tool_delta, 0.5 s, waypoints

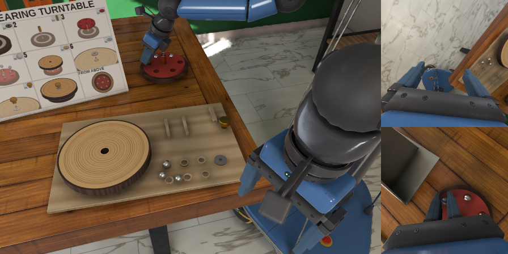R -156 530 874, -44 88 20, 40 0 91, 17. L 114 373 203, -13 99 2, -62 -10 78, 94. Base. Camera 584, -1 70 71, 100 1 0

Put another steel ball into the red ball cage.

R498500504500500500515 L500500500
